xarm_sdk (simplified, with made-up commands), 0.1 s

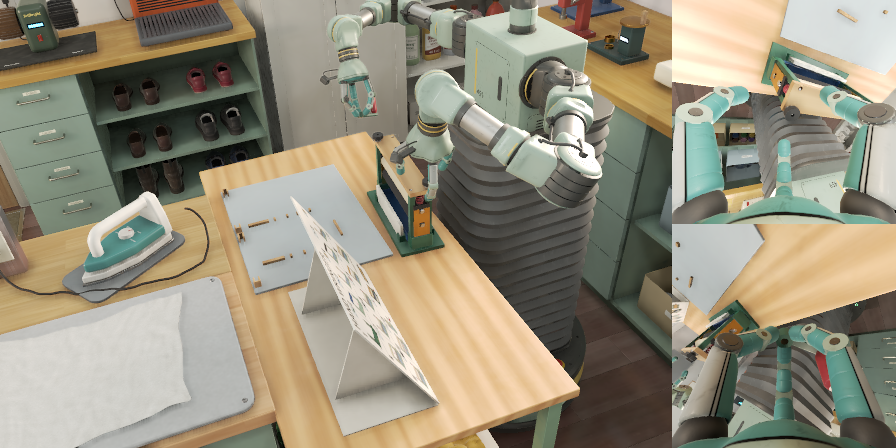R 355 -295 1035, 4 52 -86, -91 -34 -24, 14, tips 0 -15 146, 13 7 146, -13 8 146. L 400 243 1129, -2 -30 -95, 74 -65 18, 89, tips 0 53 147, 45 -26 147, -45 -26 147. Base. Camera 894 1306 1875, -21 -78 -59, -94 32 -9
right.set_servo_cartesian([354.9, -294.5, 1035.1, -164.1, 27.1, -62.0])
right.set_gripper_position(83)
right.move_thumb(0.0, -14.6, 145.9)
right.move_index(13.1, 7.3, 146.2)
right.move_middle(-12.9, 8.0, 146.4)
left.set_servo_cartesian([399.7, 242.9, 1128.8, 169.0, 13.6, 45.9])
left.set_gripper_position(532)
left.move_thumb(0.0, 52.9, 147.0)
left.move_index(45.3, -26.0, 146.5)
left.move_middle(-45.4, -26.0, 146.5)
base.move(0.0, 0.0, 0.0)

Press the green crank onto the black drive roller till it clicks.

right.set_servo_cartesian([356.5, -268.2, 1028.5, -153.4, 30.8, -49.8])
right.set_gripper_position(1)
right.move_thumb(0.0, -7.6, 142.9)
right.move_index(1.0, 1.3, 139.1)
right.move_middle(-0.9, 0.9, 139.4)
left.set_servo_cartesian([400.3, 250.8, 1122.4, 169.9, 19.1, 56.6])
left.set_gripper_position(530)
left.move_thumb(0.0, 53.1, 147.0)
left.move_index(45.3, -25.8, 146.9)
left.move_middle(-45.3, -25.8, 146.9)
